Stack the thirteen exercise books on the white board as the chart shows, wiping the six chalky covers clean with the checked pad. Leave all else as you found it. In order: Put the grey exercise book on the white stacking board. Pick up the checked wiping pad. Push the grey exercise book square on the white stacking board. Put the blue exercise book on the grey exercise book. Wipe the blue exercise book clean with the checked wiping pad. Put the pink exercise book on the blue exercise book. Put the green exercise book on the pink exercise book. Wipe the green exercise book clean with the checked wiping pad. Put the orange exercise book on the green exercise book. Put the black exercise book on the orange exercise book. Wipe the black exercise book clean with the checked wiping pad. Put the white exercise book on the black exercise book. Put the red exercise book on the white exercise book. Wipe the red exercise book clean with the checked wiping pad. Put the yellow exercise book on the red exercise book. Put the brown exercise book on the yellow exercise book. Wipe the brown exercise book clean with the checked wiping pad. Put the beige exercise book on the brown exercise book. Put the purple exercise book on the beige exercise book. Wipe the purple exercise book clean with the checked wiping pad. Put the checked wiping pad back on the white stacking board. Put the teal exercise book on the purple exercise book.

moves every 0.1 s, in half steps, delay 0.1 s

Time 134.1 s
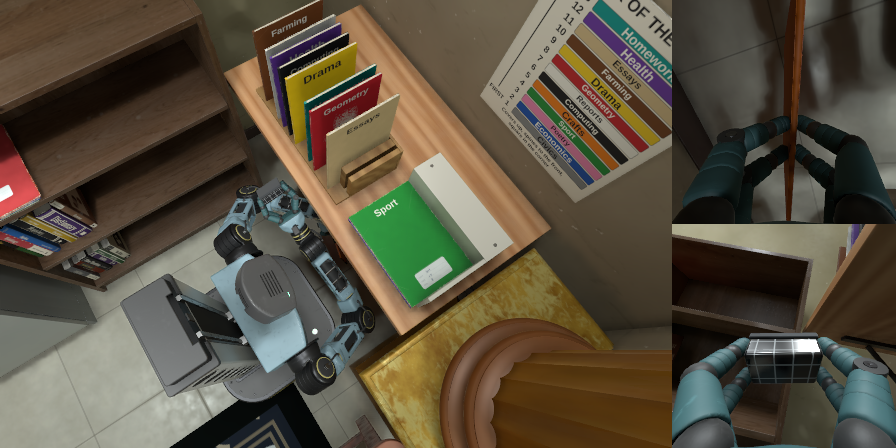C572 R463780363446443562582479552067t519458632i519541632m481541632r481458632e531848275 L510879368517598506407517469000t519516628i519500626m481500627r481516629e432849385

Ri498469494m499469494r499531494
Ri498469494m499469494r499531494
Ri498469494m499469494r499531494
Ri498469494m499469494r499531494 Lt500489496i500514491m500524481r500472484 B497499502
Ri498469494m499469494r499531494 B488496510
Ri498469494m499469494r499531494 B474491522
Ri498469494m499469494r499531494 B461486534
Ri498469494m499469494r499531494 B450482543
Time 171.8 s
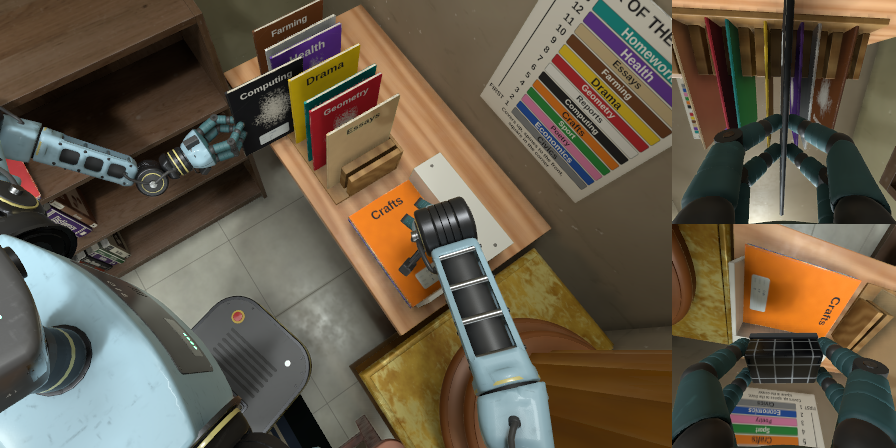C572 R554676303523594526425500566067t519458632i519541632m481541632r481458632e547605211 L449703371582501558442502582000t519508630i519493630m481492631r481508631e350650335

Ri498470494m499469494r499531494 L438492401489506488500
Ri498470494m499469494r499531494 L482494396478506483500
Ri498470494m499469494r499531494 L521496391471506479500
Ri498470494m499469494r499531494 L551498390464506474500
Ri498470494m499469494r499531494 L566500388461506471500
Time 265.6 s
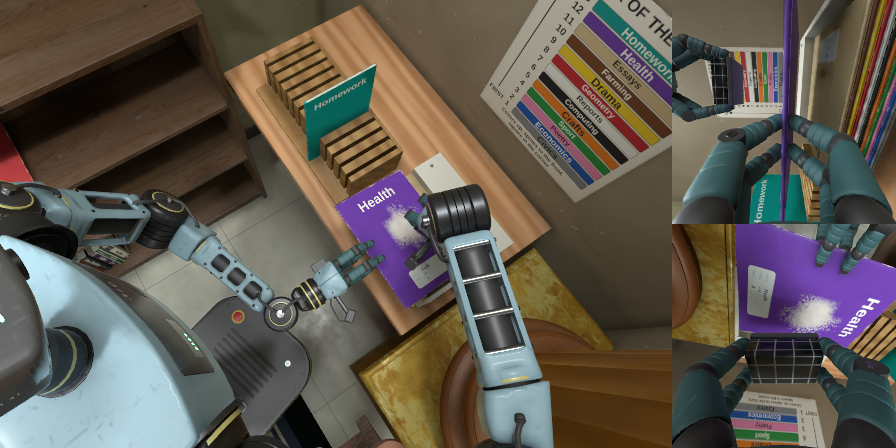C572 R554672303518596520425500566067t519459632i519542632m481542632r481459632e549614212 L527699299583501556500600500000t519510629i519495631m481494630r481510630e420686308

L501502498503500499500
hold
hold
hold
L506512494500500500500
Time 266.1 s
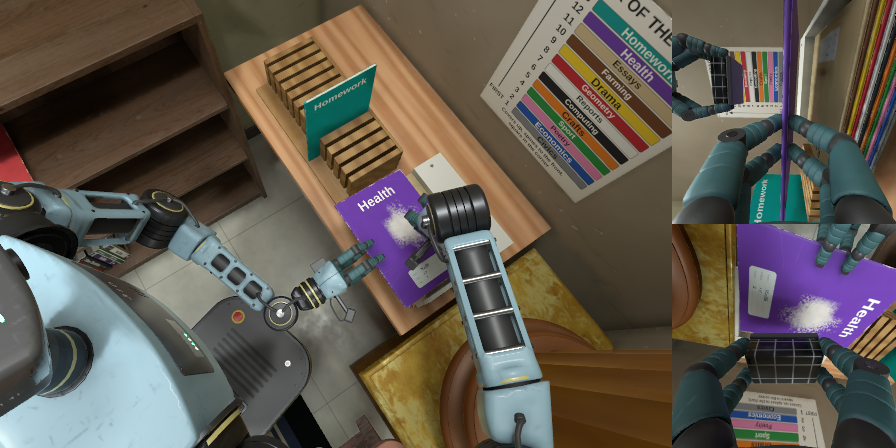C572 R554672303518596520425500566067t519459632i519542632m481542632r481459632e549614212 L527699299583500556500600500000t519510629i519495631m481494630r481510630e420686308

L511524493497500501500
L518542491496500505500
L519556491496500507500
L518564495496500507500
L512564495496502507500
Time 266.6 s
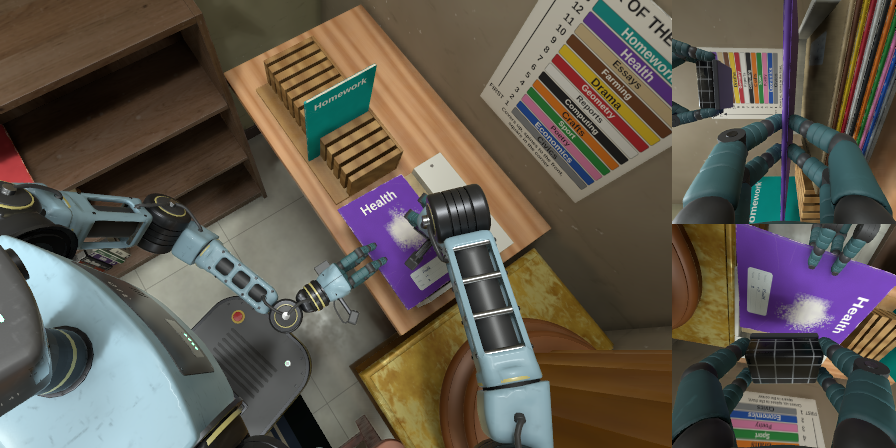C572 R554672303518596520425500566067t519459632i519542632m481542632r481459632e549614212 L529706298582503557497600498000t519510629i519495631m481494630r481510630e422686304

L508554496
L504544493497504503500t500486494i500525484m500524485r500477488
Lt500495498i500509496m500509496r500492497
Rt499518498m501468494r501531494 L502516492t500501500i500499500m500499500r500501500
Rm501468494r501531494 Lt500503499i500497500m500496500r500502499
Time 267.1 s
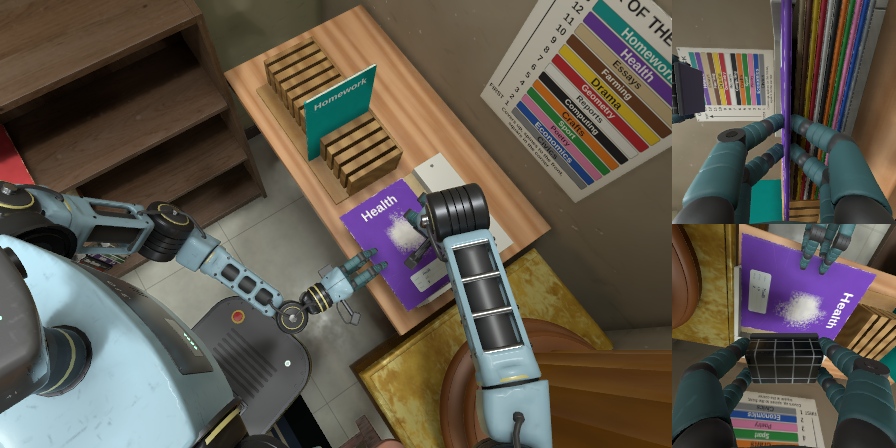C572 R554672304518596520425500566067t519459632i519542632m481542632r481459632e549614212 L530715298583506556496600496000t518510630i519494631m481495630r481511631e423686302

Rm501468494r501531494 Lt500504500i500496500m500495500r500504500
L501502496
Lt500502500
Li500493500m500495500
L495502496t500501501m500495501r500502500
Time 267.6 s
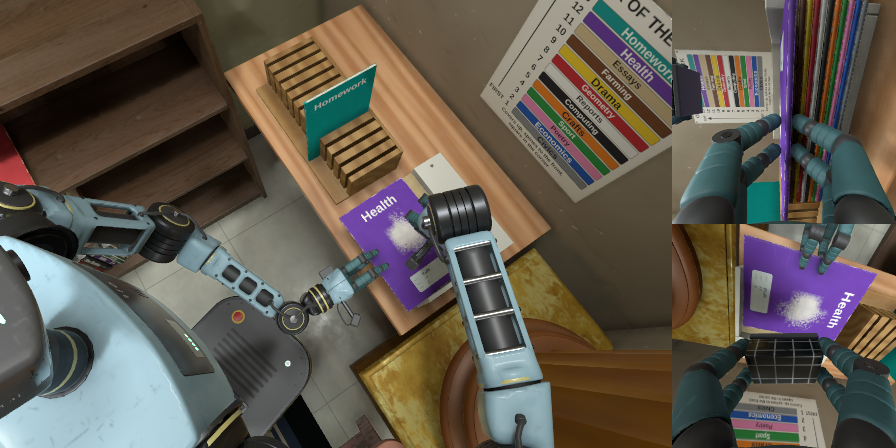C572 R554672303518596521425500566067t518459632i519542632m481542632r481459632e549614212 L531716298583507555495600496009t518515630i519489631m481489630r481515631e423687302

L476502482t500501501m500495501e487502515
L458500468t500501501e473508519
L455484469502504501500
L472470483502506501500t500501500
L505472504
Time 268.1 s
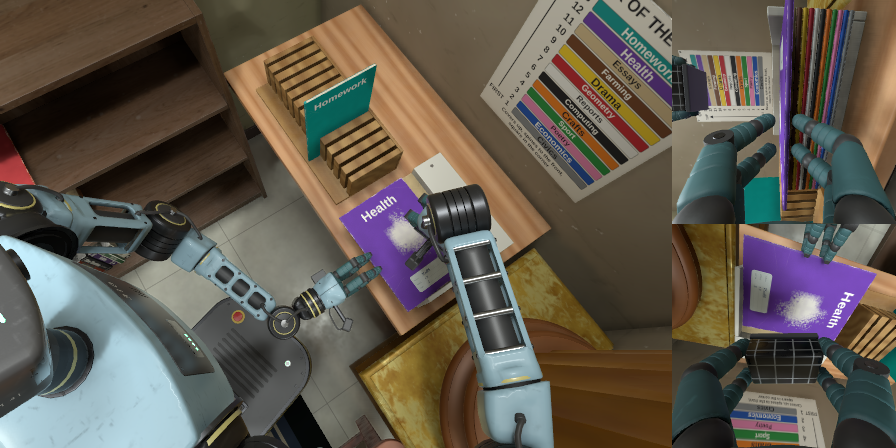C572 R554672303518596520425500566067t518459632i519542632m481542632r481459632e549614212 L526715295583507555495600496017t518516631i519483631m481484631r481517631e420688303

L534484519500504500500
L547494523
L544500520
L529502513
hold
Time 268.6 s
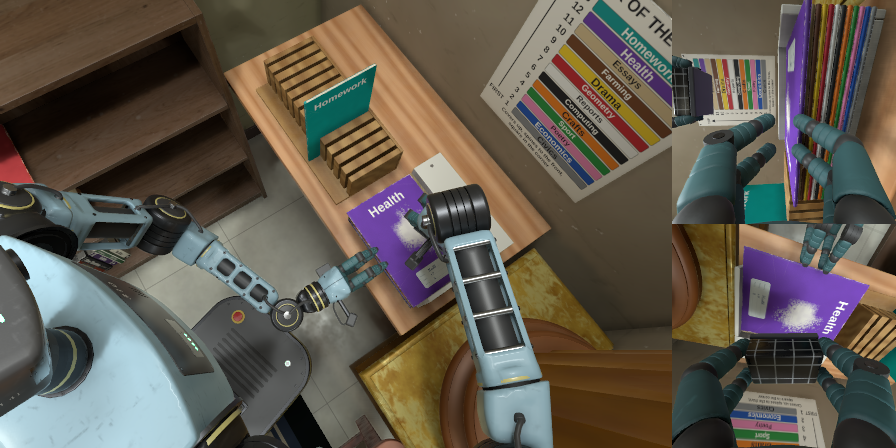C572 R554672303518596520425500566067t518459632i519542632m481542632r481459632e549614212 L531711298585507552494600496018t518517631i519483631m481483631r481517631e423686305

L506502502r500501501
Rr501531494
Ri499469494r501531494
Ri499469494r501531494
Ri499469494r501531494
Ri499469494r501531494 Lr500502502
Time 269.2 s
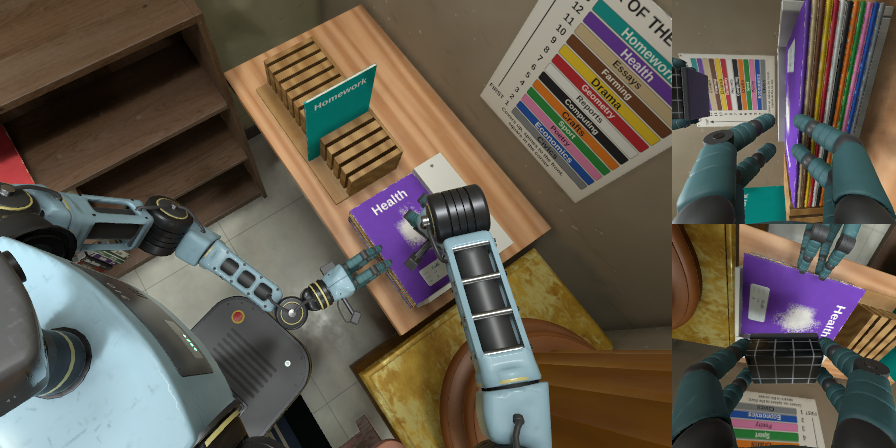C572 R554672303518596521425500566067t518459632i519542632m481542632r481459632e549614212 L532711298585507553494600496018t518517631i519483631m481483631r481516630e423686305

R499504497i499469494r501531494 L501500498
R496510499i499469494r501531494 L492500491
R491522503i499469494r501531494 L480496492502500501500t500499500i500504499m500503499r500498500
R483536507i499469494 L466490494506500502500t500494498i500511496m500511496r500490496
R471552514i499469494 L453484509511498505500t500489496i500518493m500518493r500482492
R461570519i499469494 L446482532519496508500t500499501i500499501m500499501r500500501e459496552
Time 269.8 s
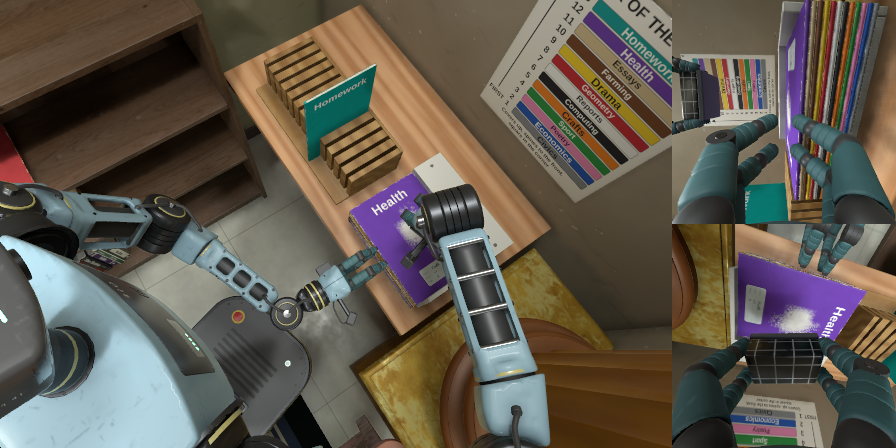C572 R552677305518596520425500566067t518459632i519542632m481542632r481459632e549615214 L527710298585507553493600498004t518512629i519492628m481492628r481509629e419687307

R454588528499500502500i499469494 L441486557526496512500t500500501i500500501m500500501r500499500e450490568
R448600532i499469494 L435494582533496516500t500505502i500491503m500492503r500507503e439480584
R445608535t501518498i499469494 L430502600537500522500i500494502e428474591
R444612533i499469494 L425504609541500523500t500502501e422466591
R450606526i499469494 L428504605541502523500e424460585
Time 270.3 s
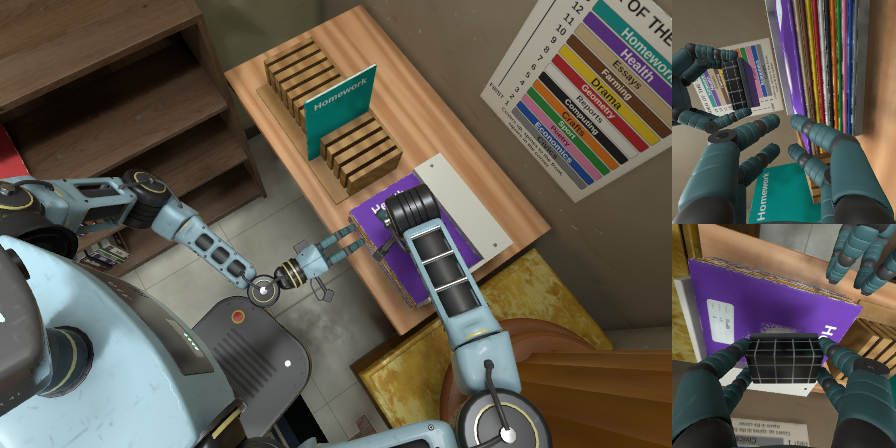C572 R542697312517597520425500566067t519459632i519542632m481542632r481459632e548622226 L514708314583506555481596519012t518514631i519486631m481487631r481513631e407684322

R464596516i499468495 L435502595541502523500e431458573
R489572495i499468495 L444502581543500524500e442458560
R518544464 L454500569543500524500
R541520435 L459498559542500526500
R559510411 L463498553540500525500
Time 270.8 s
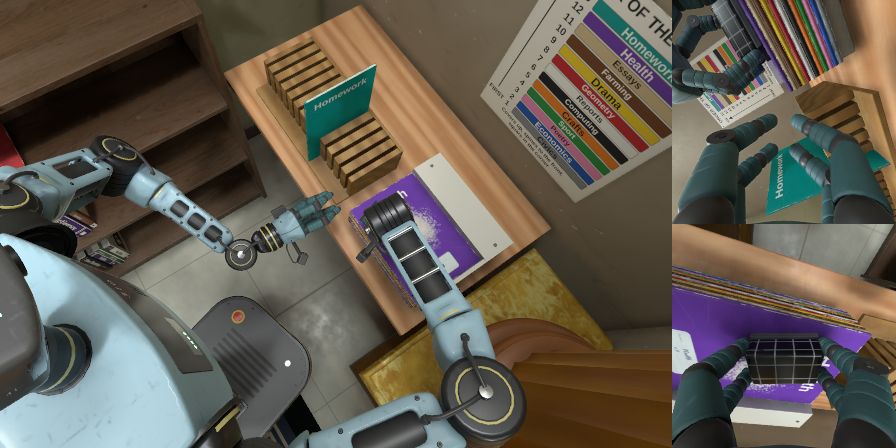C572 R539709313517596520425500566067t519459631i519542632m481542632r481459632e547627230 L503709331583504555467584543013t518515631i519486631m481486631r481514631e397678332

R569510419500504500500 L465498552540500525500
R575510448497510501500 L467498553540500525500
R583510488497518501500e497504522 L465498552542502526500
R596510528497526501500 L465498554542502526500
R604510551498530499500 L465498554542500526500e468462528
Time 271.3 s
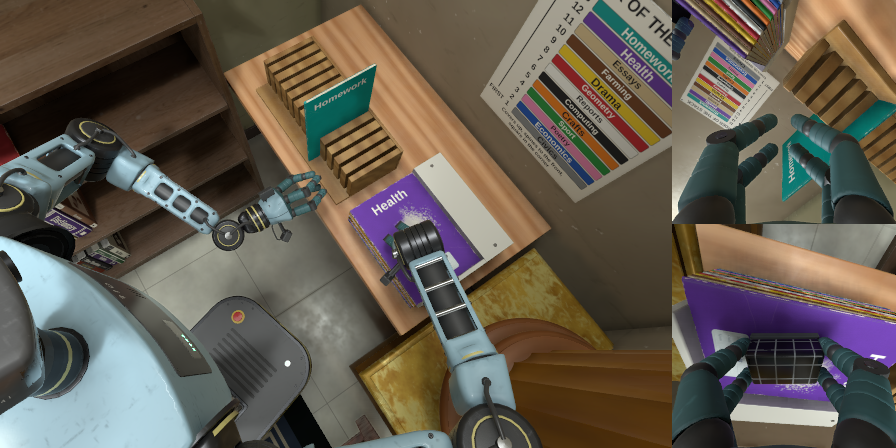C572 R554709304519596519430500571067t519459631i519542632m481542632r481459632e550627220 L495708342583502555454558567013t518515631i519486631m481486631r481514631e388670339

R602510557500530500500 L466498555540500525500
R576500544500522500500 L467498553540500525500
R535480523500512500500 L467498553541500523500
R484470510500498500500 L466498550541500523500
R438470504501488498500 L466496550541500523500
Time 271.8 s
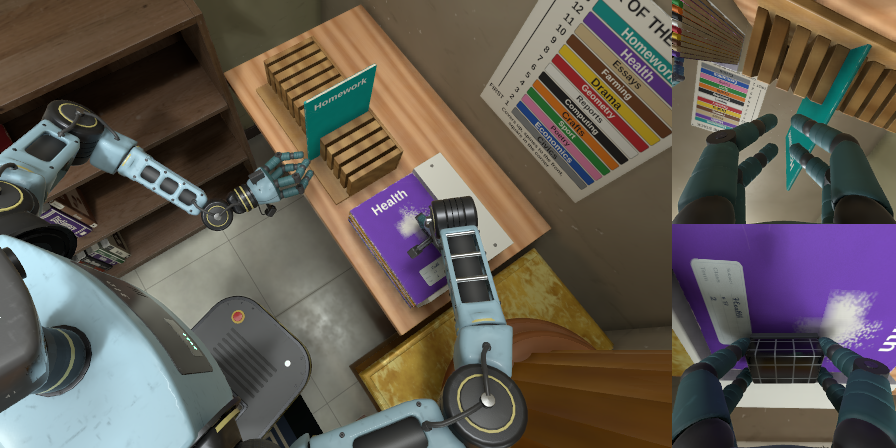C572 R567708312520597515440500580067t519459631i519542632m481542632r481459632e548629228 L488707353583501555447532579013t518515631i519486631m481486631r481514631e383665342

R403480502501482498500 L468494549537500522500
R384490502501478498500 L476496549530500518500
R383500506500476500500 L486498546521500513500
R391506506499476502500 L496500534514500510500
R413518503499482502500 L497502522
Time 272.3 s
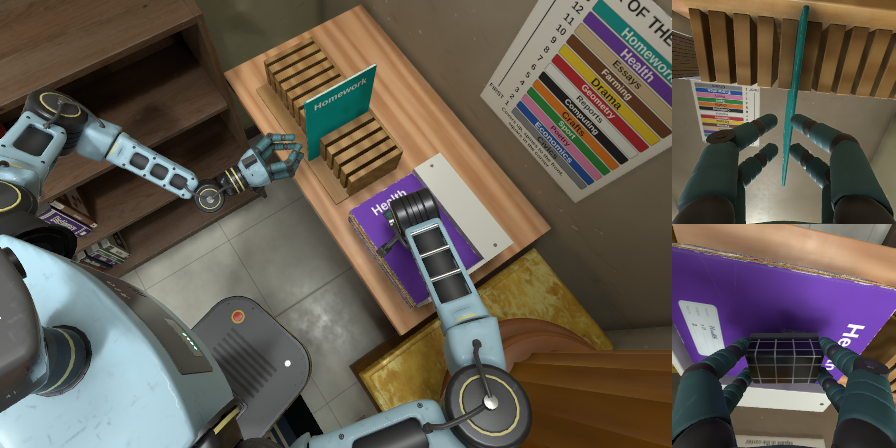C572 R547705314519596519430500571067t519459631i519542632m481542632r481459632e548626229 L483706363583500555445507583013t518515631i519486631m481486631r481514631e378660344

R442532499499488502500 L500500508505500504500
R476538503500496500500e484516545
R512528514502504501500 Le511498504
R548514534502516501500 L501500496
R579510549500524500500
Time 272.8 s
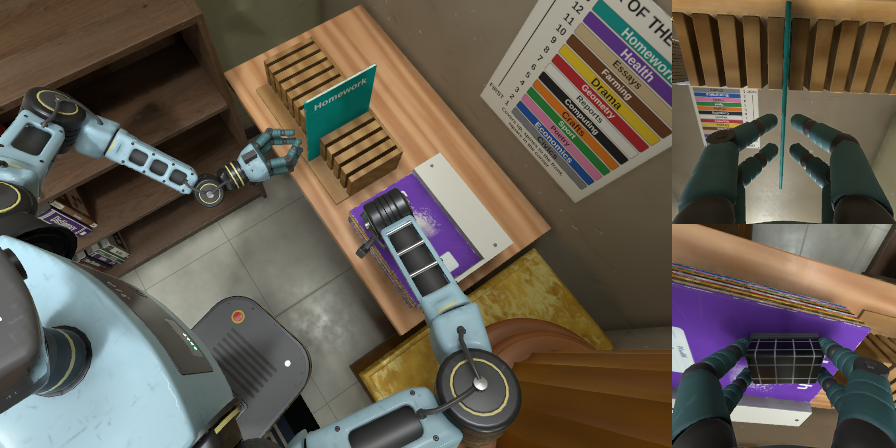C572 R539709316518596520426500568067t519459631i519542632m481542632r481459632e546627233 L483706366583500555445503583013t518515631i519486631m481486631r481514631e378659345

R596510557500528500500
R597510551500528500500
R589510523500524500500
R580510485500516500500
R575510448500510500500
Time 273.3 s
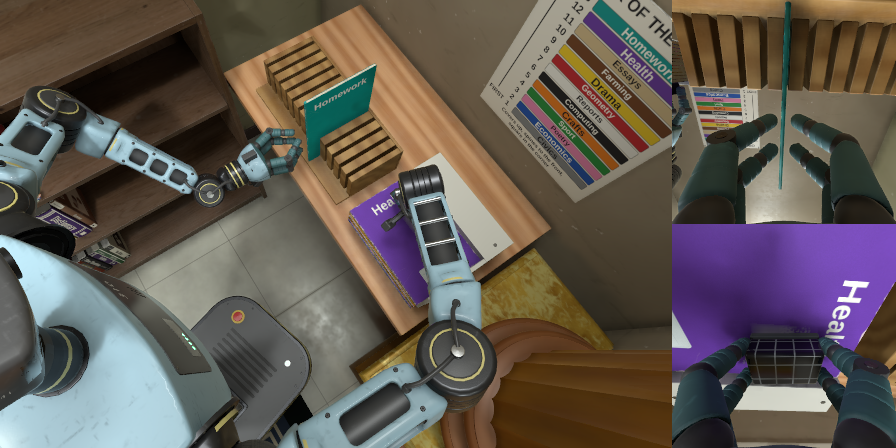C572 R557709326521596516440500580067t519459631i519542632m481542632r481459632e542630241 L483707366583500555445503583013t518515631i519486631m481486631r481514631e379659345

R573510420
R559490418500502500500
R534454437500498500500
R505416458500492500500
R480384469500488500500
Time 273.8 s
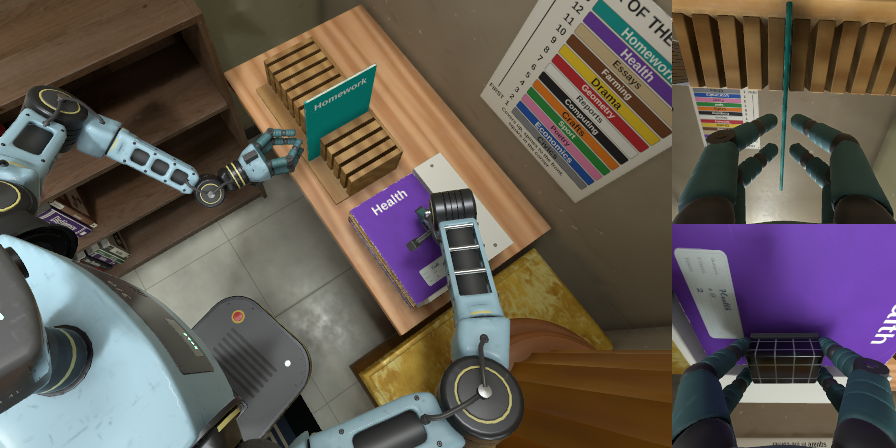C572 R567704314521596516440499580067t519459631i519542632m481542632r481459632e548627229 L484707366583500555445503583013t518515631i519486631m481486631r481514631e378659345

R465374464498484499500
R457374457498478499500e503446471
R454382452498476499500e501450471
R455394450499476502500e499456470
R461414457499480502500
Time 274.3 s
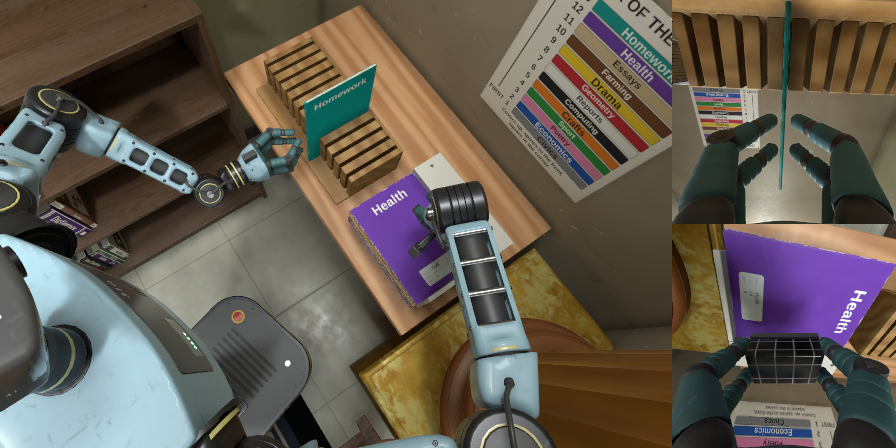C572 R559682308520596519430500572067t519459631i519542632m481542632r481459632e549618219 L483706366583500555445503583013t518515631i519486631m481486631r481514631e378659345

R470436468499486502500
R481460480
R491480487
hold
hold
